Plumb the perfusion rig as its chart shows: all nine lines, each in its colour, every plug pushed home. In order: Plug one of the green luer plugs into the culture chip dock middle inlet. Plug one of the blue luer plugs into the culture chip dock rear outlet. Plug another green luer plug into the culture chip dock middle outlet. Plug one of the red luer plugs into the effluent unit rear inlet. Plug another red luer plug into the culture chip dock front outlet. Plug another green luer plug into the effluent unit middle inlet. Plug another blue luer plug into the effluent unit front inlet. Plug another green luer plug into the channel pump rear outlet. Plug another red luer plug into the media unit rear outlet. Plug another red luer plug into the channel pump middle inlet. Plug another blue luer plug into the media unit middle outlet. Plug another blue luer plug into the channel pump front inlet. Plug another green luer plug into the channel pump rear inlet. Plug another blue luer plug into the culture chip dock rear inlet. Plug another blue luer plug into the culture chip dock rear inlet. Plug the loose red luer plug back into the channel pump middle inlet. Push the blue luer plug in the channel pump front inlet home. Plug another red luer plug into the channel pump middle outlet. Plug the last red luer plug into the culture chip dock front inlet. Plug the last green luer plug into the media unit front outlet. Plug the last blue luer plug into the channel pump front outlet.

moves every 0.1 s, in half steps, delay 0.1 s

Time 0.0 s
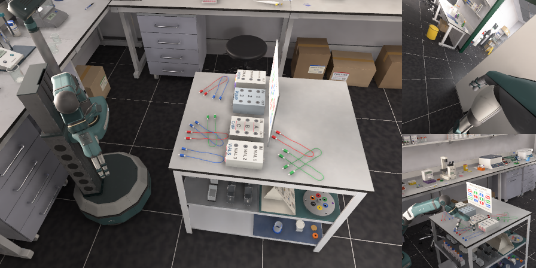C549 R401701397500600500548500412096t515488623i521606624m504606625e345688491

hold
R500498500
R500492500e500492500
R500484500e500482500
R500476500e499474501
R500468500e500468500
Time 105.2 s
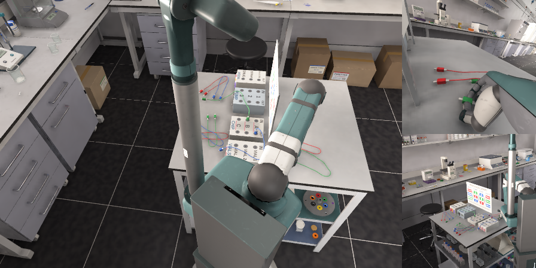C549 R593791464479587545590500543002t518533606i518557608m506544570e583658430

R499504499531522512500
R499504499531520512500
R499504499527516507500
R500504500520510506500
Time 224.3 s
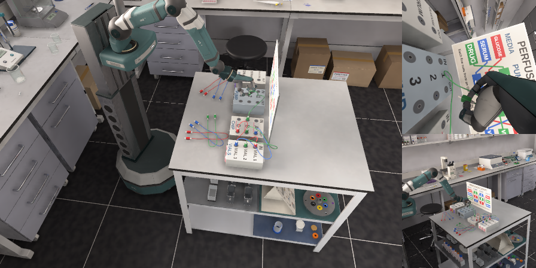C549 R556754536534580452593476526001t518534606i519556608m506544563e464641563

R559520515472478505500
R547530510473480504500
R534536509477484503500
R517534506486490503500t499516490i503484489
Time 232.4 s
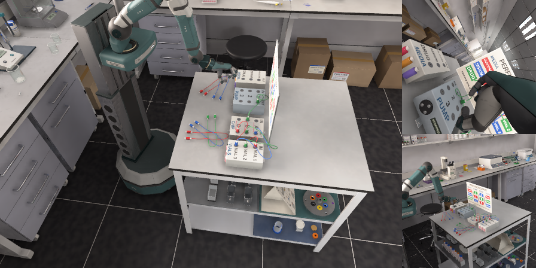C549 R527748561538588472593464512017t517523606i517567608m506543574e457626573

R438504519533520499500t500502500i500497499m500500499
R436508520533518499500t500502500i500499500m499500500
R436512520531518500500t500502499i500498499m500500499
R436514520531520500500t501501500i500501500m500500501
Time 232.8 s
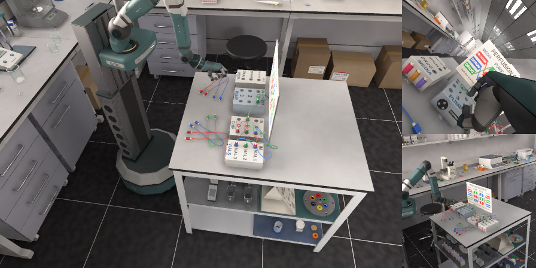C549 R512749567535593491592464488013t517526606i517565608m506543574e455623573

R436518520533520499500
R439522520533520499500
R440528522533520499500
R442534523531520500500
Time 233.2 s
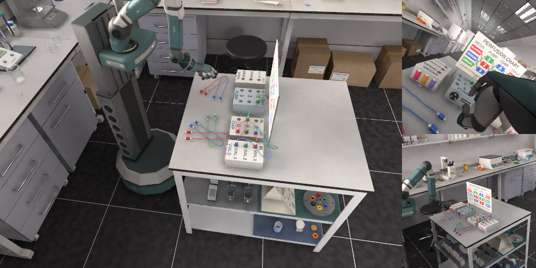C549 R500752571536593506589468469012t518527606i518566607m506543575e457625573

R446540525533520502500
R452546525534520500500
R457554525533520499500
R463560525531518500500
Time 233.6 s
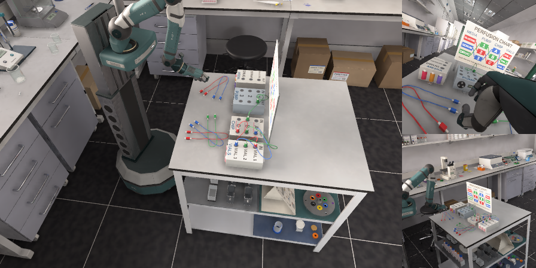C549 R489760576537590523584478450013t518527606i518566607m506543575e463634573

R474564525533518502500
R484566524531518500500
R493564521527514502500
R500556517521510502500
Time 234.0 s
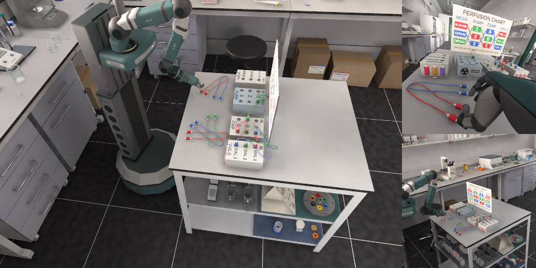C549 R483773582541583538576492435013t518527606i518566607m506543575e471652575

R503540511513506502500
R503524506507504502500
R501510501
R500504500
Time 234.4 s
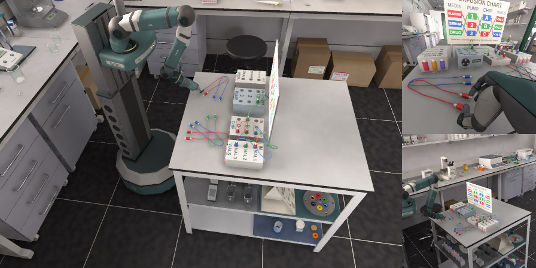C549 R484782585543579544572500431013t518527606i518566607m506543575e473661577

hold
hold
R507502507497496500500
R514506514494490503500
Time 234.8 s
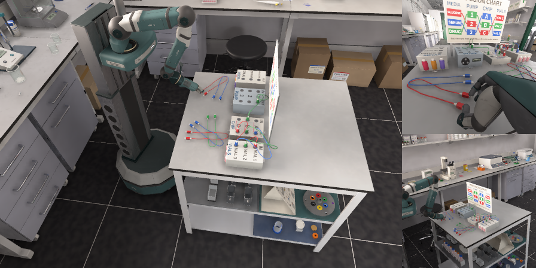C549 R484783585542579544572500431013t518527606i518566607m506543575e473662577

R522512523491486508500
R529516527490482510500
R528518529489480508500
R525518526490482507500
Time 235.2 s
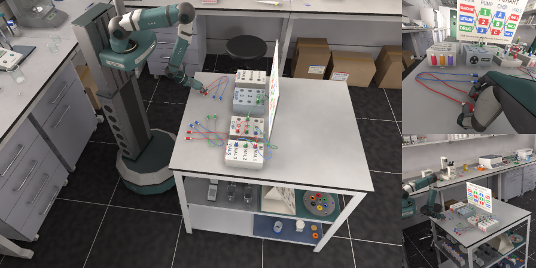C549 R489786591532584543581499441013t518527606i518566607m506543575e473659582

R515518516494490506500
R503516503
R492510491499502501500
R485506484500504500500
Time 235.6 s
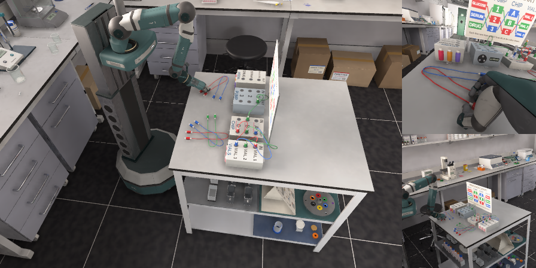C549 R491789593528586542583500444013t518527606i518566607m506543575e473660584

R485502484500504500500
R487502487500504500500
hold
hold
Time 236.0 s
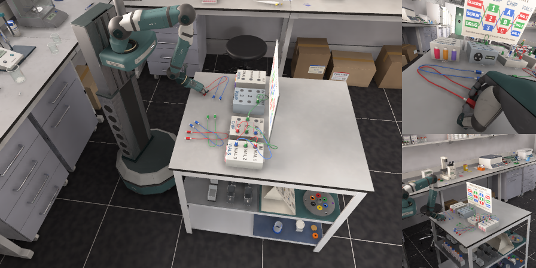C549 R488790590529586541582500442013t518527606i518566607m506543575e474662582

hold
R497502497
R497504494
R497506497501502501500m500500499
R499508499i499501501
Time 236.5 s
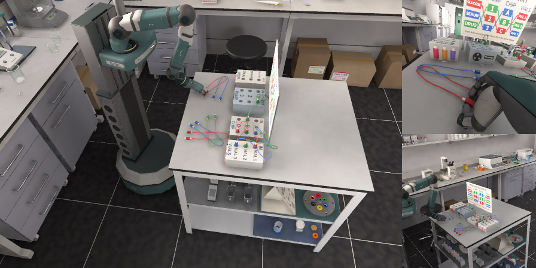C549 R488790589530586540581499442012t518527606i518566607m506543575e474662581

hold
R497508500t500505500i500496501
Rm500500501
Ri500495500
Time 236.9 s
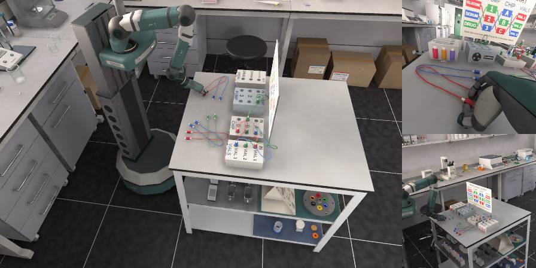C549 R488790589530586540581499442009t518529606i518564608m506543574e474662581

Rt500502500i500495500
Rt500502500i500495500
Rt500498500i500495500
Rt500496500i500495500
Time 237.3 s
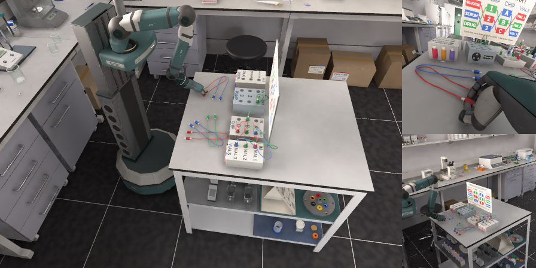C549 R488790588530587540581499441004t518532606i519559608m506543574e474662580

Ri500494500
Ri500494499
Ri501494499
Rt500502500i500499499m500500499
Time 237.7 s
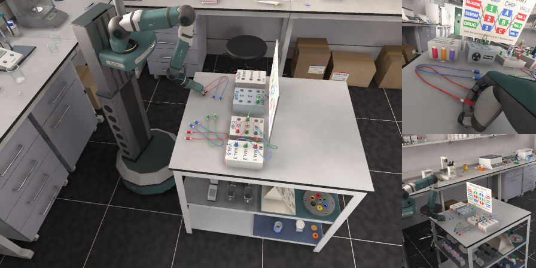C549 R488790588530587540581499442005t518529606i519554608m506543574e474662580

R499508504t500503499m500500498
Rt500503499i500500499m501500497
hold
Rm500500497
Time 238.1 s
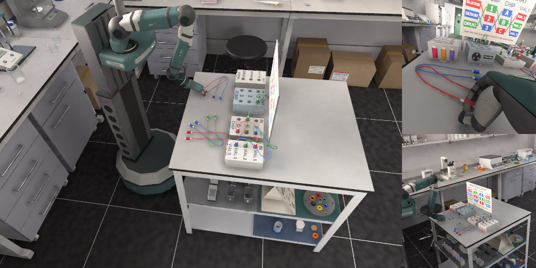C549 R487790588530587540581499442003t518531606i519554608m506544573e474662580

hold
hold
R500508506499496504500
R500508506491490508500
R501506507487482513500
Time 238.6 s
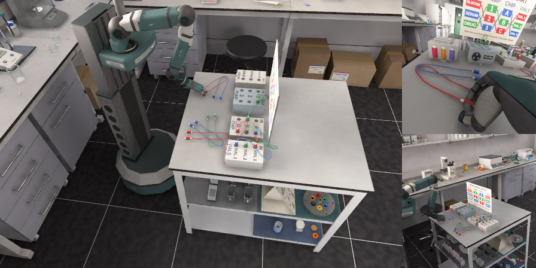C549 R487790588529587539582499442003t518531606i519554608m506544571e474662580

R501506507481478515500
R503504506480474514500
R503504506479472512500
R503504506477470511500
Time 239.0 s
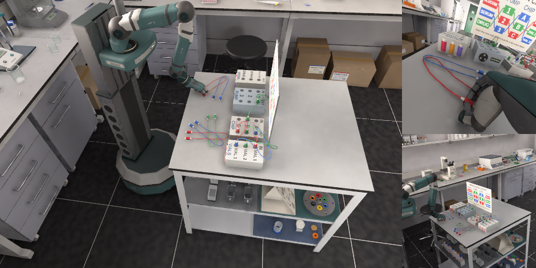C549 R487791588516594531589499455003t518531606i519555608m506544570e473657581

R501502504477470508500
R501502504477470508500
R503500503479470507500
R503500503479468504500
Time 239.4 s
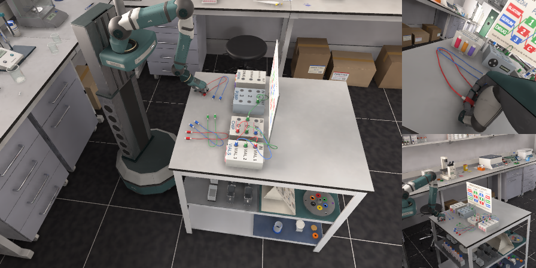C549 R487791588505598517597500475003t518531606i519555608m506544570e472653582

R500502503477468503500
R500502503479470501500
R501500501479470501500
R501500501477470500500
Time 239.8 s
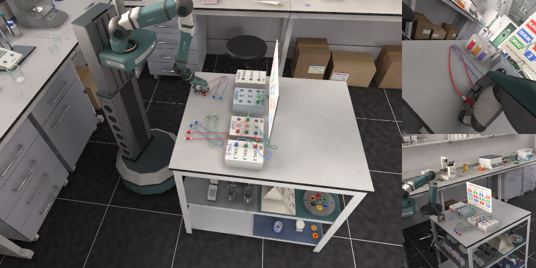C549 R487791588501600502600499497003t518531606i519555608m506544570e471652584

R500502503479468498500
R500502503477470497500
R499502501479470495500
R499502501477470494500
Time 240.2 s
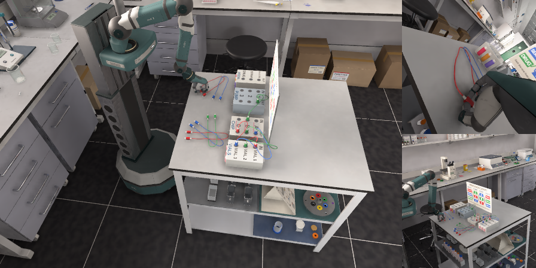C549 R487791588503599487598500520003t518531606i519555608m506544570e471651586

R499502501477470494500
R499502501477470491500
R499502501479472490500
R499504501478472488500
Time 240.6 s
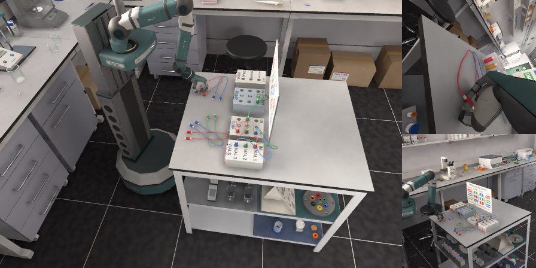C549 R488791587514595471590499543003t518531606i519555608m506544570e472653588

R497504500478472488500
R497504500478474486500
R497504500478474483500
R497504500478476483500
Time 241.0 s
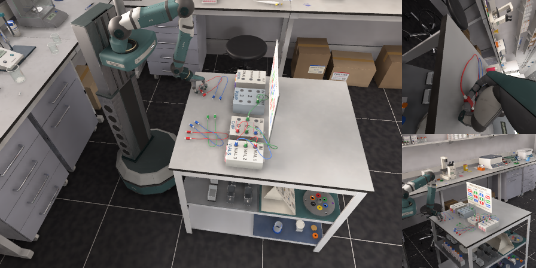C549 R488790587528588462582499558003t518531606i519555607m506544570e472656589

R497504500476476481500
R497504500476478478500
R497504500479480479500
R499504501482486481500
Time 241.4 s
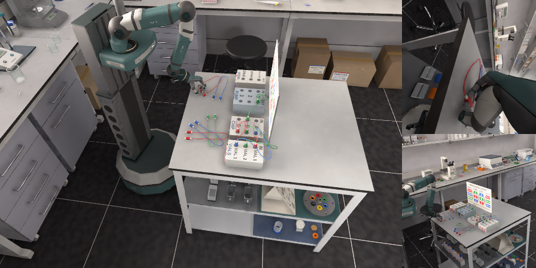C549 R488790587546576454570500571003t518531606i519555607m506544570e474663591

R500504500486490486500
R499504499492494491500
hold
hold
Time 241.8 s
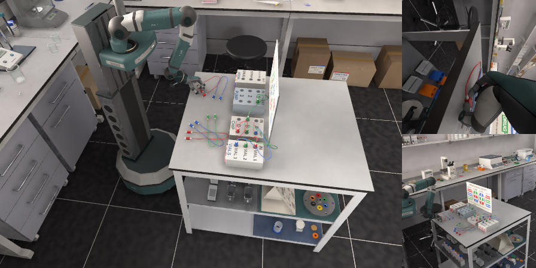C549 R489790587558566452564500577003t518531606i519555607m506544570e474669592

Rt500502499i500497500
R501502499t500507497i501492497m500500499
R501494499503502500500t501513494i502487493m501500498
R500480497504504499500t501516491i503484490m501500497
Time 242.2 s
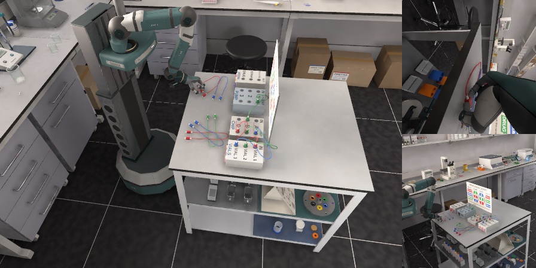C549 R489789587558566452564500577002t518532607i519555608m506544570e474669592

R494460491510508499500t501514491i503485490m500500497
R490444484514514500500t501511494i502487493m500500497
R482440470520522500500t501507496i502490495m500500497
R475444460524528499500i502490495m500500497
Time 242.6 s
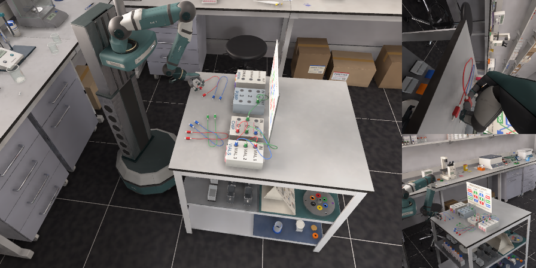C549 R487781585554570453570494572001t518533607i519555609m507544566e474662590

R472450452525532497500t501509494i501489493m500501498
R475452449524532499500t501511493i500487492
R488452448523532497500t502512492i501486491m500501499
R506450449523532495500t502514491i501484489
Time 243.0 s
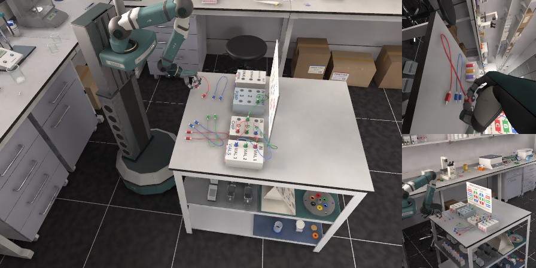C549 R482770576544578455584483552001t517533607i520555609m507545563e471652581

R530442457524530496500t502513492i502485490
R549430464526526495500t501509494i502488493m500500499
R560416472527524493500t501507495i501490494
R562408481527522493500
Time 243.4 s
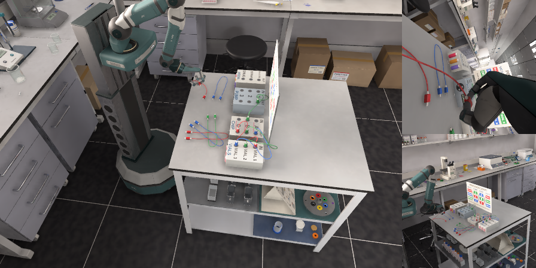C549 R489757568539584462591472530002t518533607i518555609m507545562e464636574

R558404485530522493500
R551406489531522492500
R538418499533520490500
R528438512534518492500
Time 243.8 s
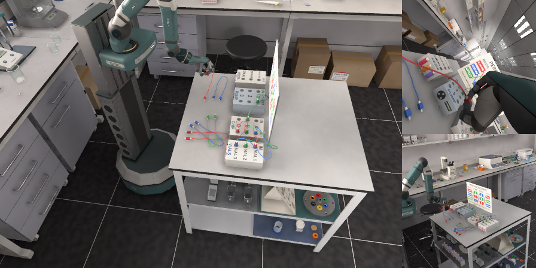C549 R500738566538589475592463508002t518533607i518555609m507545562e448615574

R522468529534514492500
R525492537535512491500
R539508540537512492500t500508495i502489494m500500501
R558512539538512493500t501510494i503488492
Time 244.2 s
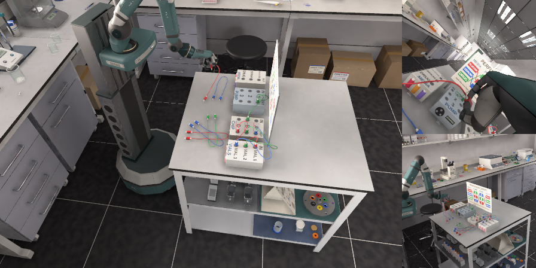C549 R507733574542591497590458486002t518533607i518555609m507545562e443610577

R579512535538512493500t501512493i503486491
R594512534537512492500t501513492i503484490
R601516530537512495500t502515490i504483488
R603520528537512495500t502516489i504482487
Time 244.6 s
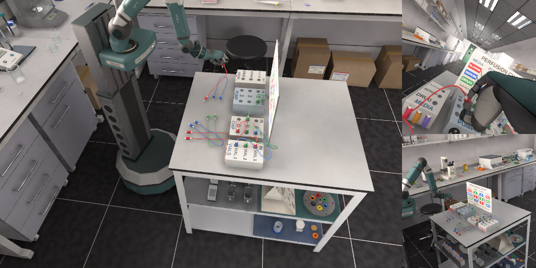C549 R523735581546587515586460469002t518533607i519555609m507545563e449615579

R602528521537514495500
R599538515537516495500
R597546511537516495500
R596548510535516493500
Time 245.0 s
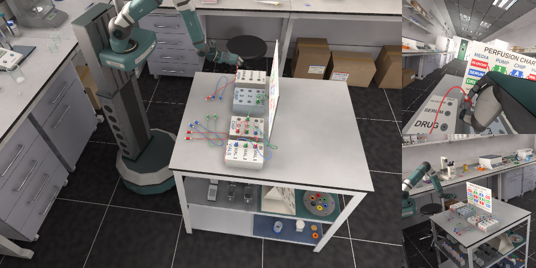C549 R544742586551580533581469451002t518533607i518555609m507545563e459627581

R595550508537516495500
R593550507535516496500
R589552505535516496500
R581554505534514495500
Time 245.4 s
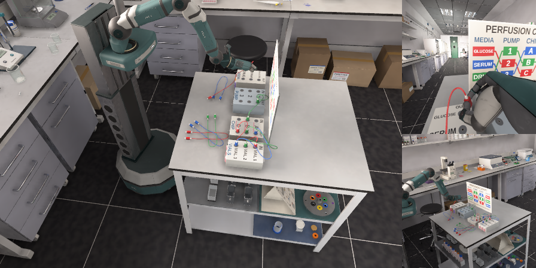C549 R564751589557568546574482435002t518533607i518555609m507545563e468644582

R559556504528512495500
R540556500523510497500
R518544496514508497500
R504530496507504499500
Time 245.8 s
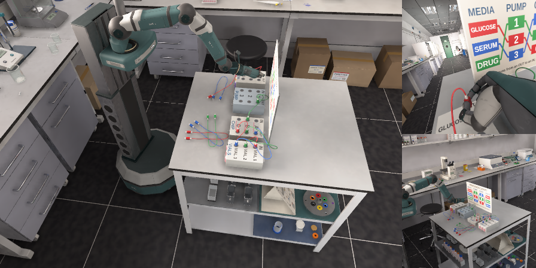C549 R576762591562557553568494427002t518533607i518555609m507545563e474662583

R499514496t501515491i504483489
Rt500511493i503487492m500500499
Rt499507495i502490494
hold
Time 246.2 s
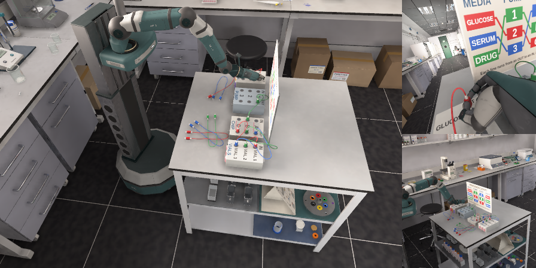C549 R576765590563556554567495426002t518533607i518555610m507545562e474666583

Rt500507495
hold
hold
hold
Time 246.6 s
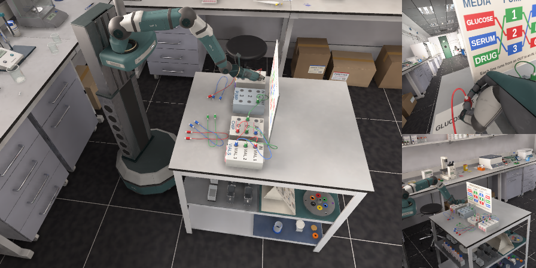C549 R576765590563556554567495426002t517533607i518555610m507545562e474666583

hold
hold
hold
hold
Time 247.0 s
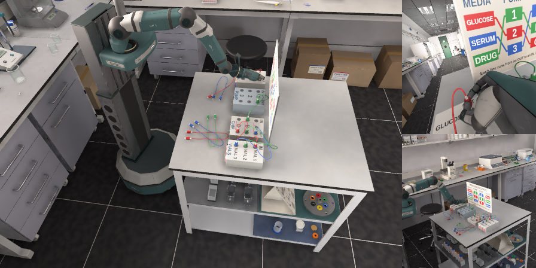C549 R576765590563556554567495426002t517533607i518555610m507545562e474666583

hold
hold
hold
hold
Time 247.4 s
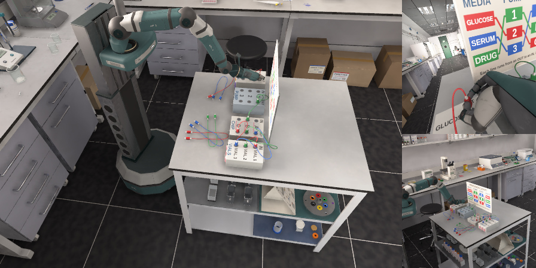C549 R576765590563556554567495426002t517533607i518555610m507545562e474666583

hold
hold
hold
hold
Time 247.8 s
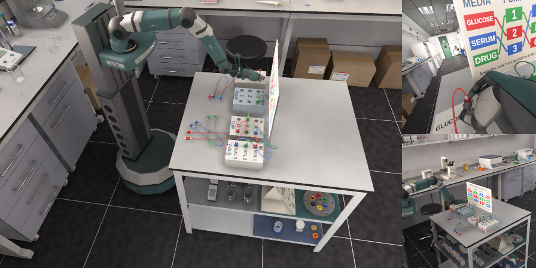C549 R576765590563556554567495426002t517533607i518555610m507545562e474666583

hold
hold
hold
hold
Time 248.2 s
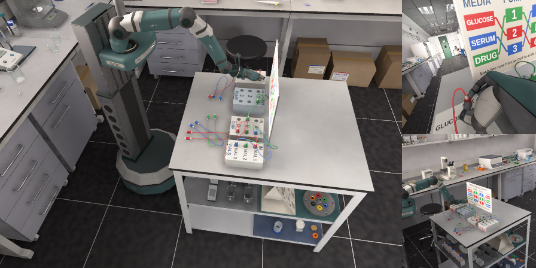C549 R576765590563556554567495426002t517533607i518555610m507545562e474666583

hold
hold
hold
R499508501504502504500
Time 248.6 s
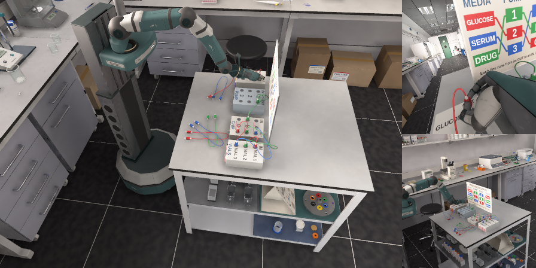C549 R576765590563556554567495426002t517533607i518555610m507545562e474666583

R499516501508504509500
R499518501507504507500
R499512501
R500506500
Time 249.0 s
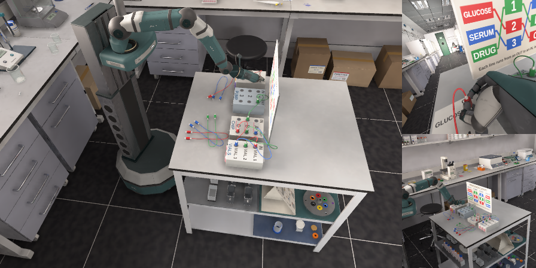C549 R576768591562556555566501425002t518533607i519555610m507545562e475667583

R499506501t500508495i502487492m500500501
R499506504t500510494i503486491
R497506506500500500500t500512493i502485490
R496506501t501514492i502484489
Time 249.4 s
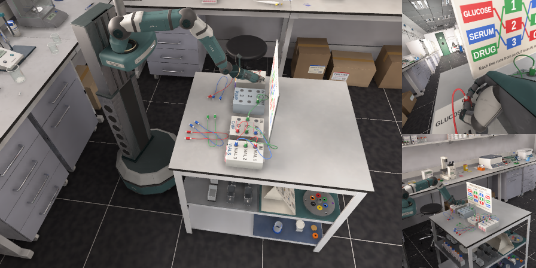C549 R576768591562556555566501425002t517533607i520555609m507545563e475668583

R493508496t501515490i503482487
R496508493t502516490
R502508493
R506508497
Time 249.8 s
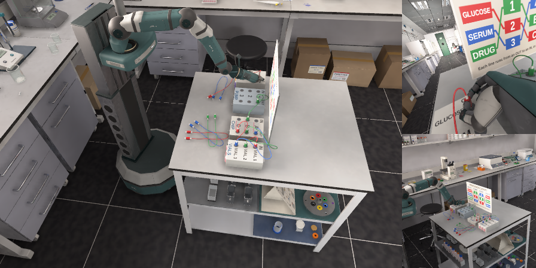C549 R575768591562556555566500425002t518533607i519555609m507545563e475667583

R507508502
R504508504
R496508504
R492510500
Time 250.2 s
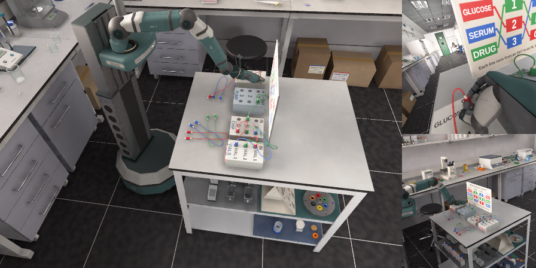C549 R576769591562556555566501425002t518533607i519555609m507545563e475668583

R490512496
R490512496
hold
hold
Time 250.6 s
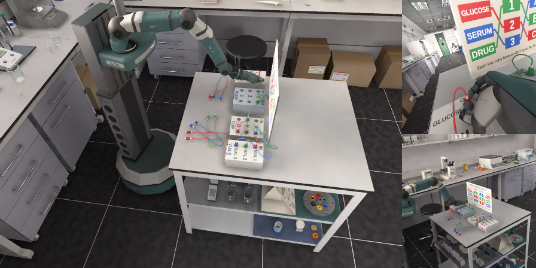C549 R575769590563555555566500425002t518534607i519556609m507545563e475668583

R494510500500500503500
hold
hold
R494514500
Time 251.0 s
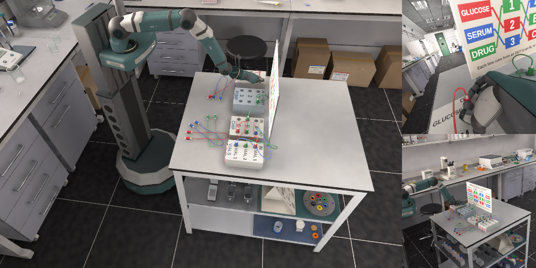C549 R575769590562556555566500425002t518534607i519556609m507545563e475668583

R494518500
R494522500
R494524500
R494524503
